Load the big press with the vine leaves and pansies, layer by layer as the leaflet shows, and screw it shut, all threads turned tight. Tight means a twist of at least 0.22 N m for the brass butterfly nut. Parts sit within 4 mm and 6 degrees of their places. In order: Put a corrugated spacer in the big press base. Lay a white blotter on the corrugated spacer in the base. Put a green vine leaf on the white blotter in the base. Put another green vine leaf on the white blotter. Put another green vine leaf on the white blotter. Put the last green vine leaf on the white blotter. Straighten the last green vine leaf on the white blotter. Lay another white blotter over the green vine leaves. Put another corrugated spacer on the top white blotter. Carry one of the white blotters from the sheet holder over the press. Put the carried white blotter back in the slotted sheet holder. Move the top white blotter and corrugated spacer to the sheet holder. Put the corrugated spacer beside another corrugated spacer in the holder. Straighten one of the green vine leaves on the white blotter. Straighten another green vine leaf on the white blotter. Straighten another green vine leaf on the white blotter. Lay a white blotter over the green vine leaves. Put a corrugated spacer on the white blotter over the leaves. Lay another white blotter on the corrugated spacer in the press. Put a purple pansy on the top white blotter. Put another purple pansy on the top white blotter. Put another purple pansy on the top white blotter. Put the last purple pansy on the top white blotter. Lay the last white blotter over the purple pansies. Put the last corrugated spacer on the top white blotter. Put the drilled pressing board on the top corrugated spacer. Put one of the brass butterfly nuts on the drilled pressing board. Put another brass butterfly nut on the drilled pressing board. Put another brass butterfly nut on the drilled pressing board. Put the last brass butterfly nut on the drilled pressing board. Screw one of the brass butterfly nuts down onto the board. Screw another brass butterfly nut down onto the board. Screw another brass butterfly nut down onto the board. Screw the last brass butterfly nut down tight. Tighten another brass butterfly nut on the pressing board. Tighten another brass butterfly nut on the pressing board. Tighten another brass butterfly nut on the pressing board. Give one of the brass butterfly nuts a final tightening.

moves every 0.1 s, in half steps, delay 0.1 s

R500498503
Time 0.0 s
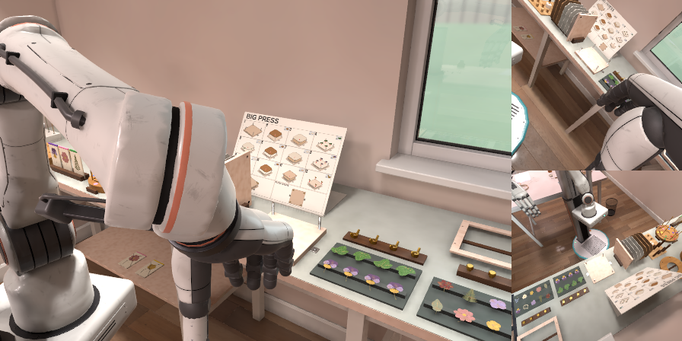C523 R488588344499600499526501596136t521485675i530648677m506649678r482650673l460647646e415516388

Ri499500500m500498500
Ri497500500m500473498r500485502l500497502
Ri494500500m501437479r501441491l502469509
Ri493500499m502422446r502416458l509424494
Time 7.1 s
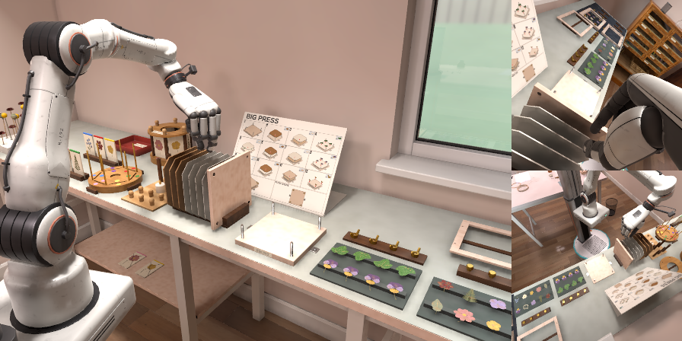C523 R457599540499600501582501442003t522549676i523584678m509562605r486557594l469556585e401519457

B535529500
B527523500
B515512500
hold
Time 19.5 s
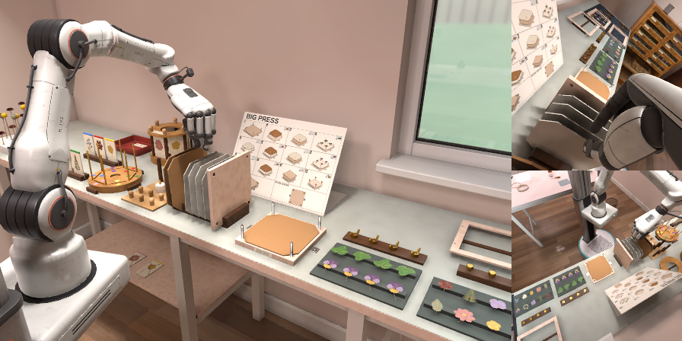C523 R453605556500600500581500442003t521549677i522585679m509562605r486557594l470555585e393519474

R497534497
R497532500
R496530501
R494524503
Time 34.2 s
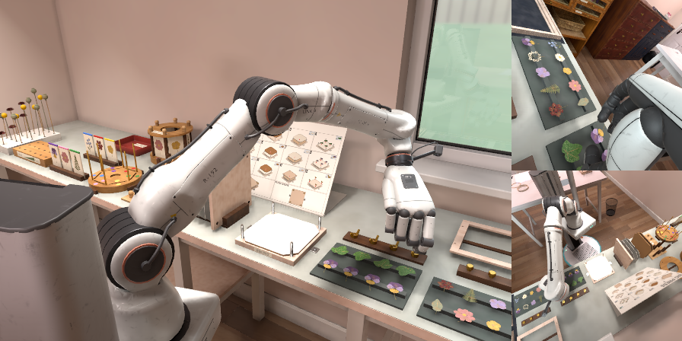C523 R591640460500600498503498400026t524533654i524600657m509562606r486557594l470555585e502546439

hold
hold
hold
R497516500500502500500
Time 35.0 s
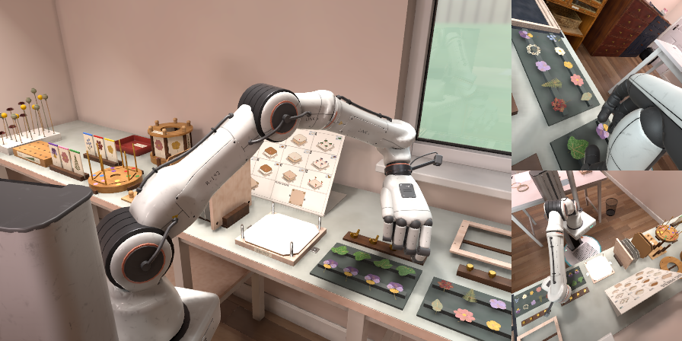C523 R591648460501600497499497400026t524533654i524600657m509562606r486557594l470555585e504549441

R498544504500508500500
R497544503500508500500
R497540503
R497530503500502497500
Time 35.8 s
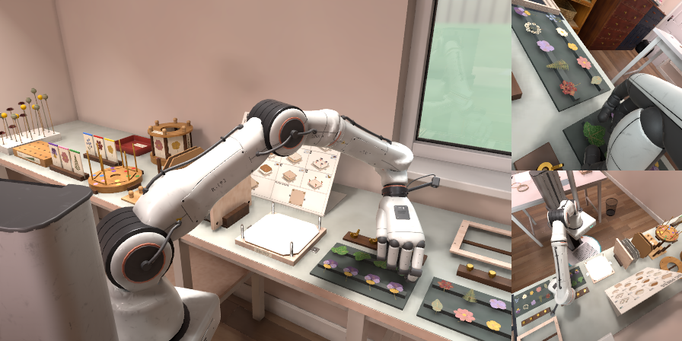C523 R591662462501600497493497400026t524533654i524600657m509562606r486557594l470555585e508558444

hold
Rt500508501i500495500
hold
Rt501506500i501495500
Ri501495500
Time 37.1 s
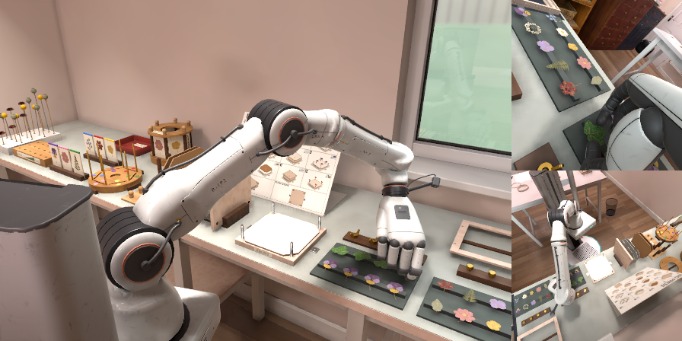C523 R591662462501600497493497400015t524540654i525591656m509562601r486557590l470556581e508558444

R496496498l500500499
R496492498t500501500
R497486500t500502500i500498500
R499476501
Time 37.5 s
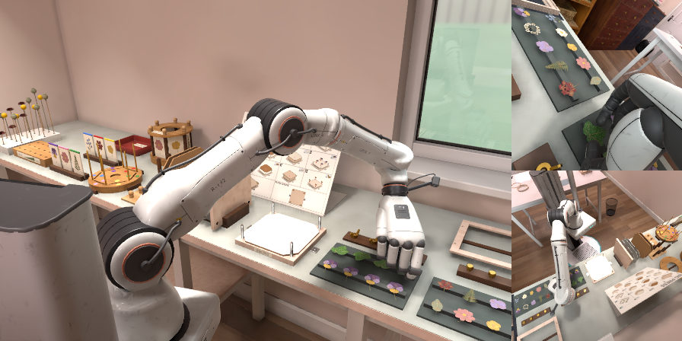C523 R591661462501600497493497400015t524540654i525590656m509562599r486558588l470556580e508558444

R494466503503488503500
R489460505505470509500
R480458514508452512500
R474458522511436514500
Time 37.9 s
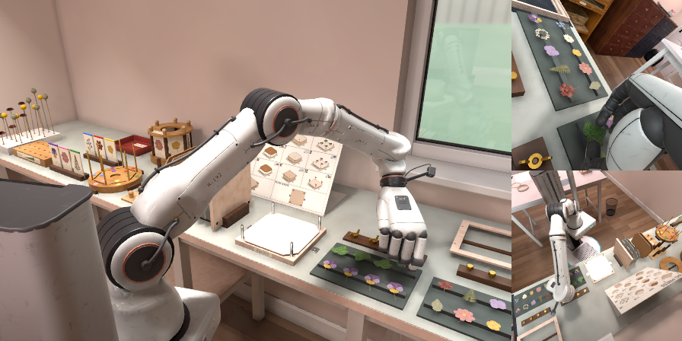C523 R589654463497600499509500400014t524540654i525590657m509562599r486558588l470556580e505552442

R464460529512424516500
R454464538515412516500
R446472545517404515500
R443478548519404512500
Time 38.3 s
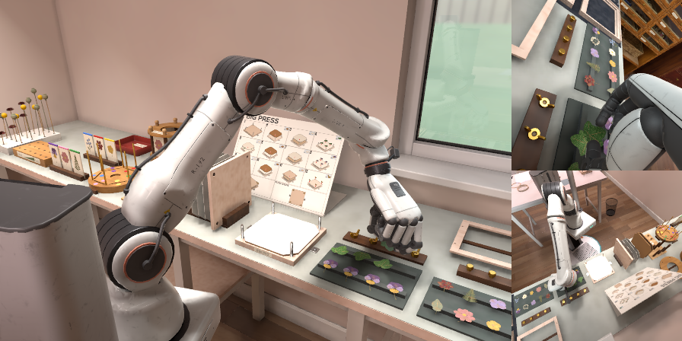C523 R580647471483599502563512423014t524540654i525590657m509562599r486558588l470556580e492535437

R442484549520404509500
R443486548521406505500
R449488545520416503500
R455488540520426501500
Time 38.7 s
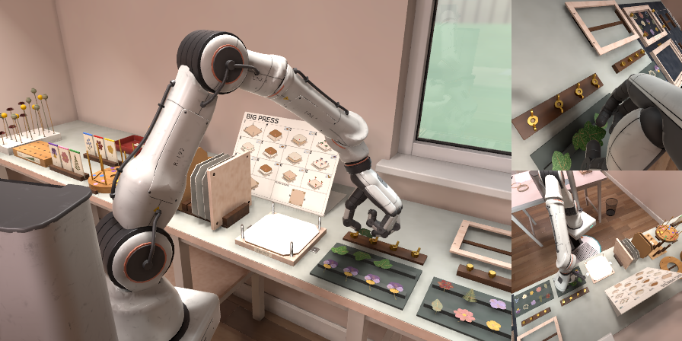C523 R568644481476597499596524486014t524540654i525590657m509562599r486558588l470556580e479523428

R461492534516438499500
R465492527516446499500
R469494526513452499500
R472494523513456499500
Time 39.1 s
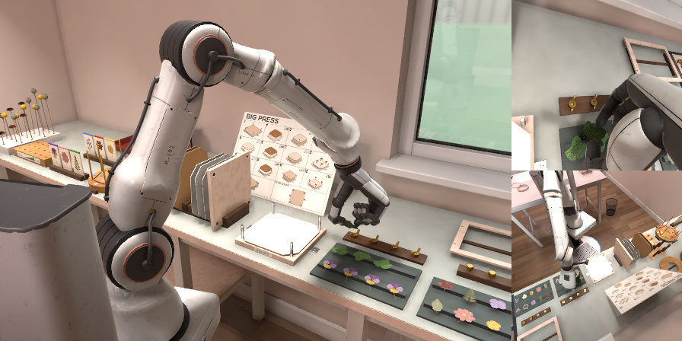C523 R560642488478597497592522533014t524540654i525590657m509562599r486558588l470556580e474519423

R472496523513460499500
R472496520511462498500
R474496522511462498500
R474498522510464499500
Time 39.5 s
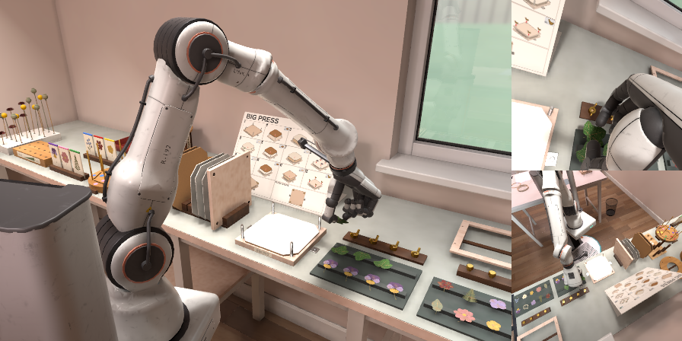C523 R554642493481598496578517561014t524540654i525590657m509562599r486558588l470556580e472517421

R474500522510464496500
R471500525510462496500
R471500525510460496500
R469504526510456496500
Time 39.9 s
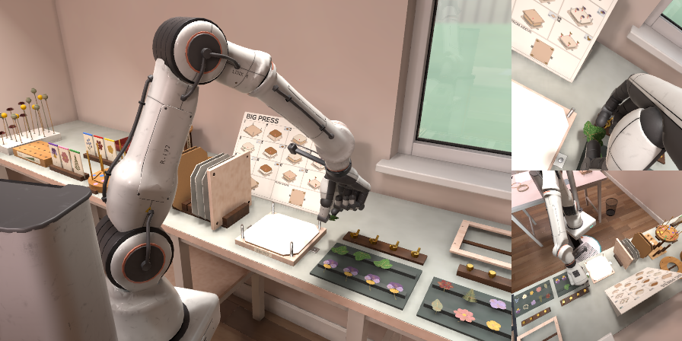C523 R549642498486599497558511581014t524540654i525590657m509562599r486558588l470556580e471517420

R465508527511452495500
R462510530510450493500
R459512533510448493500
R458516534509446492500
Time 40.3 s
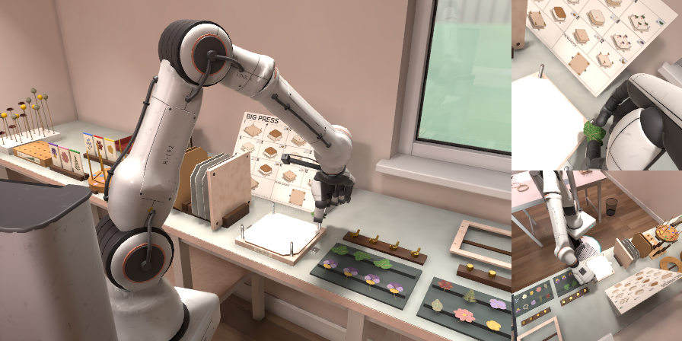C523 R542644504494600498525503597014t524540654i525590657m509562599r486558588l470556580e473518422

R462516530509452492500
R471512522507462493500
R483506514506476497500
hold
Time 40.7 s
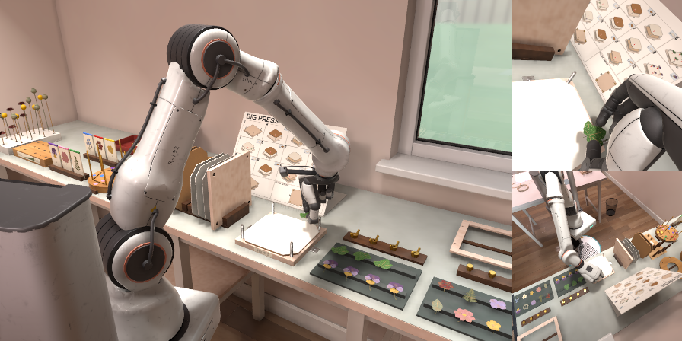C523 R535647510501600502492498600014t524540654i525590657m509562599r486558588l470556580e476521425

R496500501
hold
hold
hold
R500498500
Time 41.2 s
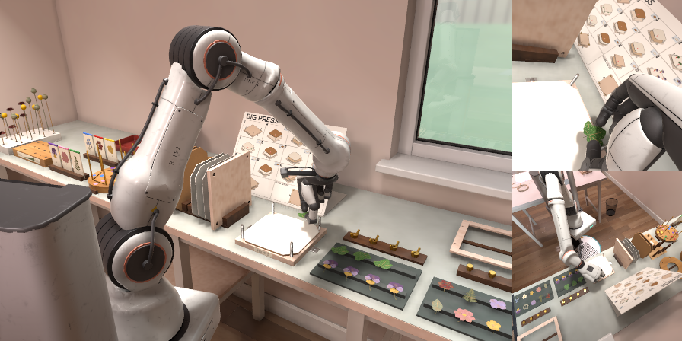C523 R534647510500600503490497599014t524540654i525590657m509562599r486558588l470556580e477521426

hold
R500500500
hold
hold
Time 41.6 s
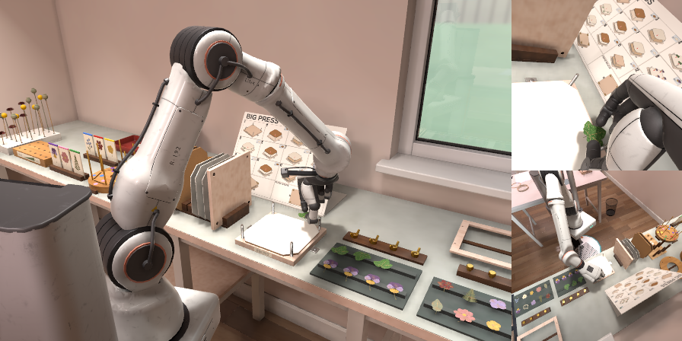C523 R534648510500600503490497599014t524540654i525590657m509562599r486558588l470556580e477521426

hold
R496518498500498500500
R490536498500496500500
R490544498500496500500
R493536498500496500500
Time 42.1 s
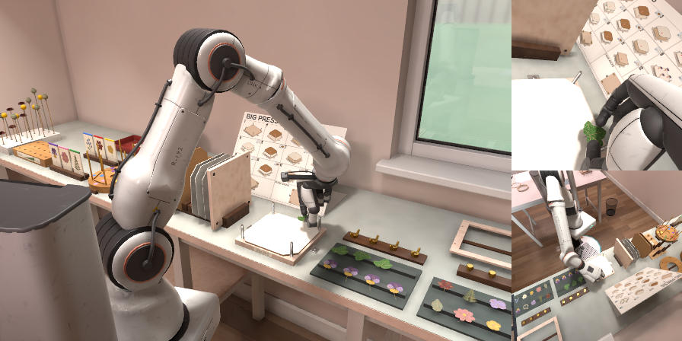C523 R534652510499600502489498599014t524540654i525590657m509562599r486558588l470556580e479523428

R496528498
R499520499
R499510499
hold
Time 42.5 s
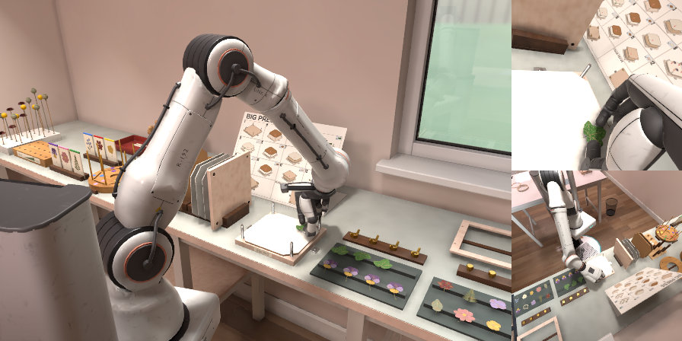C523 R533658510499600502487498599014t524540654i525590657m509562599r486558588l470556580e482525430

hold
hold
Rt500501500
Rt501500500i500499500
Rt500499500i500501500
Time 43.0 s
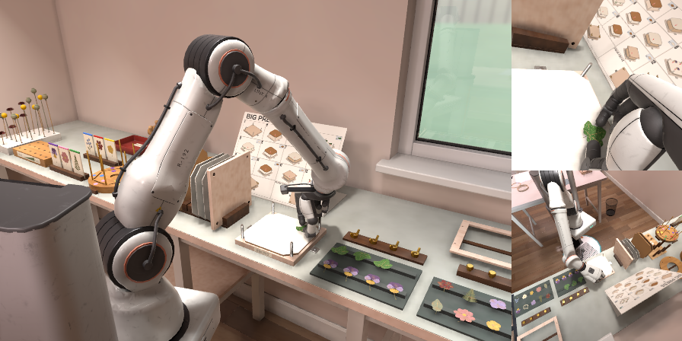C523 R533659510499600502487498599014t524540655i525590657m509562599r486558588l470556580e482525430

Rt500498500i500502500
Rt499497500i499503500
Rt499496500i499504500
Rt499492500i499509500m500500502r500500502l500500502
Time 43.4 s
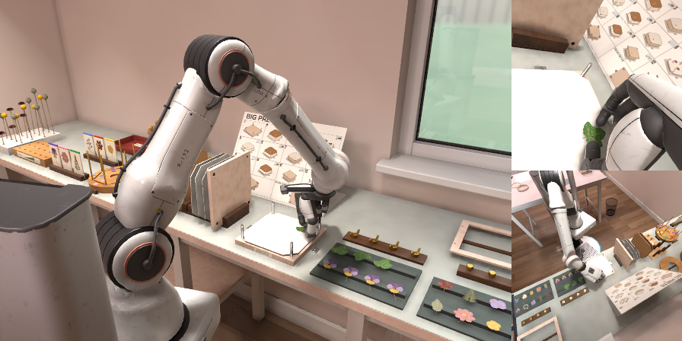C523 R533659510499600502487498599017t524538655i524592657m509562599r486558588l470556580e482525430

Rt499492500m500500504r500500503
Rt499493500i500505499m500500505l500500502
Rr500500503l500500502
Rm500500502
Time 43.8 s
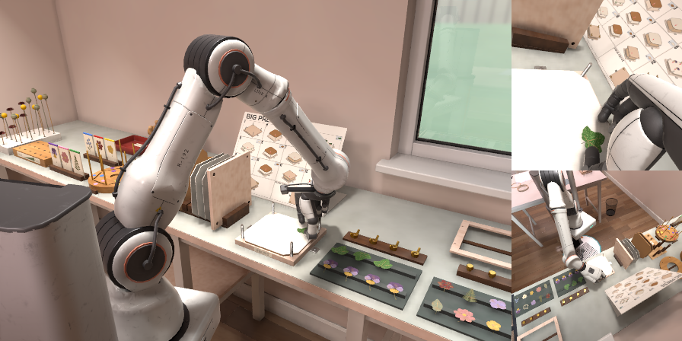C523 R533659510499600502487498599030t523530655i524600657m509562603r486558591l469556582e482525430

Rt499500500m500500501r500499502l501500502
Rt500501500m500500501l501499501
Rt500502500l501499501
Rt500502500
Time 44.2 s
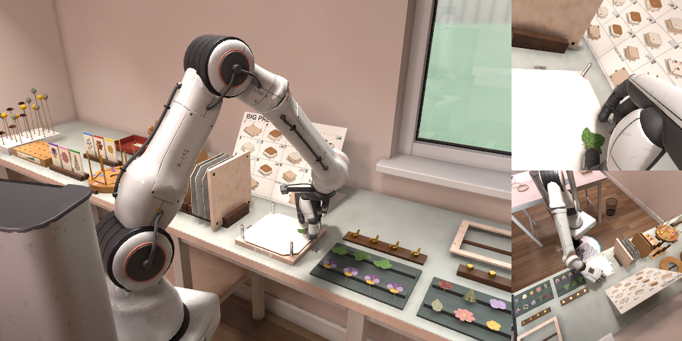C523 R533659510499600502487498599031t522529655i524600656m509562605r486557594l470556584e482525430

Rt500502500
hold
Rt501501500
R498498504t501501500
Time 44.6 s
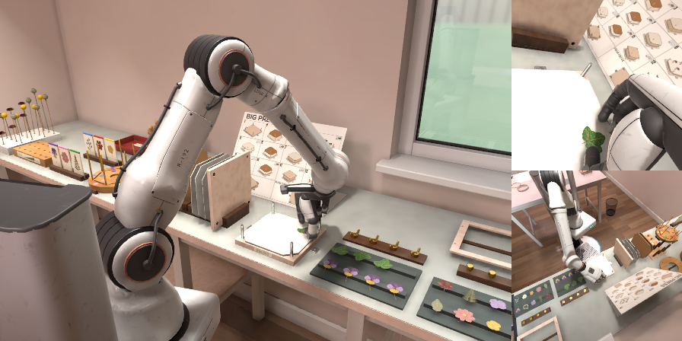C523 R533659510499600502487498599028t523531655i524600656m509562605r486557594l470555584e482525430

R497498508
Rt500501500
hold
hold
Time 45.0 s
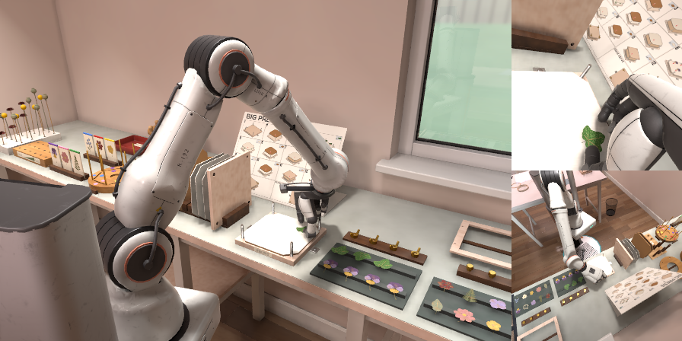C523 R533659512499600502487498599027t523532655i524600656m509562605r486557594l470555584e482525431

R497498503
R496498504
R497498503
Rt500501499
hold
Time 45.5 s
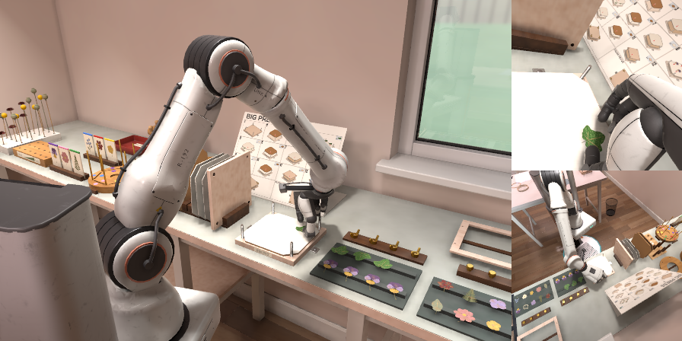C523 R532659512499600502487498599027t523532655i524600656m509562605r486557594l470555584e482525431

Rt500502500
hold
Rt499499506i499502502
Rt496498507i499502503
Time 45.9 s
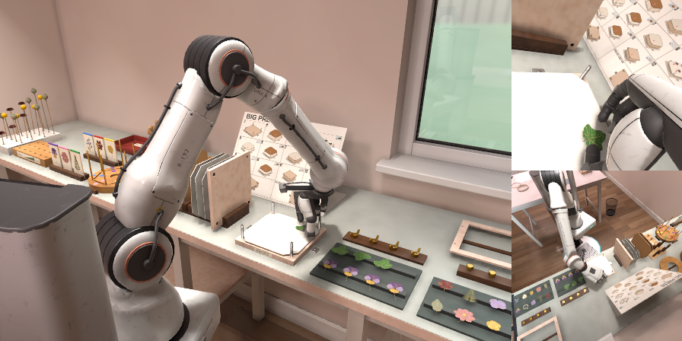C523 R532659512499600502487498599026t523534654i524600656m509562605r486557594l470555584e482525431

R499496499t498497506i499502502
R499498499t498497503
R499500499t499495502
Rt498495502
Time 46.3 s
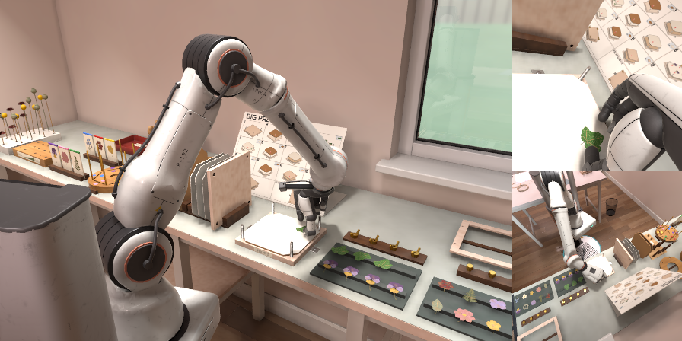C523 R532658512499600502487498599027t522533660i523602659m509562605r486557594l470555584e481525431

Rt498494502
hold
Rt499494501
hold
R499496499t500495500
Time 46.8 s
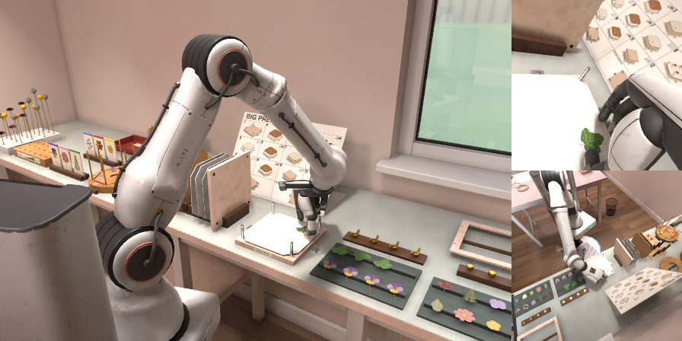C523 R532658513499600502487498599031t520530661i523602658m509562605r486557594l470555584e481525431

R497484497t501496500
R499468499t502499499
R499456499t503504496
R499460499
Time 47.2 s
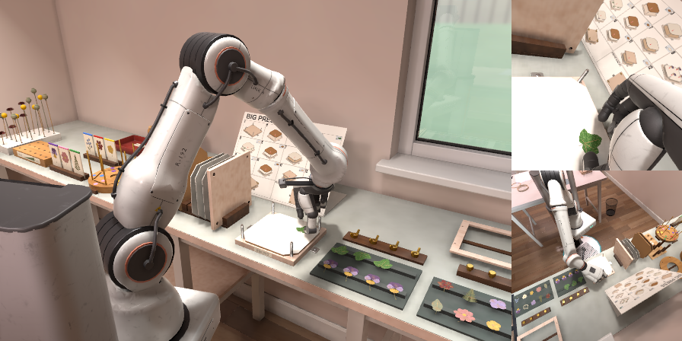C523 R532654512499600502487498599035t521526661i523602658m509562605r486557594l470555584e480524430

R499478499t501504497
hold
hold
R506484495496510501500t501502498i501498498
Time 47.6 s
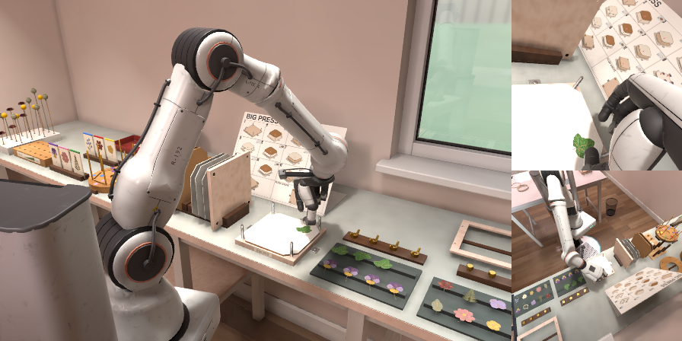C523 R532649512499600502487498599030t523531657i523602658m509562605r486557594l470555584e477522428

R513470488494522503500t500502500i500498499
R525464477491536503500t500507499i501493498m500500497r499501497l500501498
R537470463489546502500t500501501i500499500m500501500r499500500l500500501
R548478452489552500500t501506497i501494497m500500498r500500498l500500498
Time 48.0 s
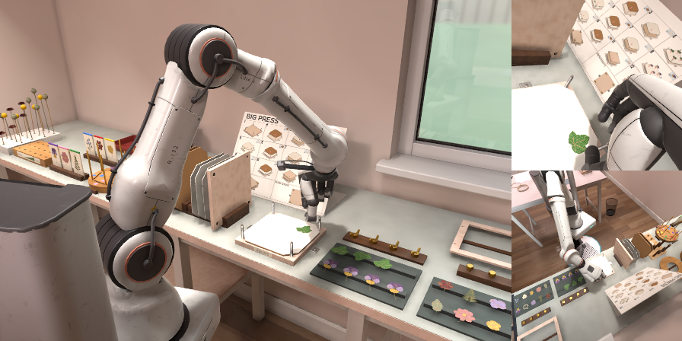C523 R535645510498600499503502600026t523533656i523600657m509562605r486557593l470556584e474520425

R553490448490552498500t501498499i500502500m500500502r500500502l500499501
R553498448492550497500t500498499
R550500451490548495500
R547500453492546494500
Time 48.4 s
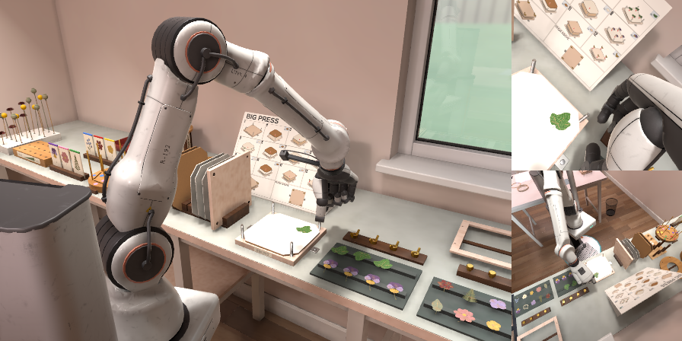C523 R546642499495600494540508591024t524535655i524598656m509562605r486557593l469555584e471517421

R542500457496542493500
R538502459496538493500
R537502460496536493500
R534500463499532493500
